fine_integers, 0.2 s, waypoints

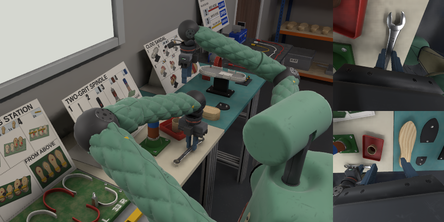R 498 -625 1077, 0 0 -100, 0 -100 0, 66. L 406 -413 873, 0 0 -100, -96 26 0, 17. Camera 144 668 1681, 28 -82 -50, -94 -33 1
49751,-62528,107692,31403,7,-18,6586,40597,-41265,87273,-19044,24942,12,1674

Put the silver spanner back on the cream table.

49782,-62471,107656,31429,-2,-19,6586,40517,-41239,86321,-19256,24821,-50,924
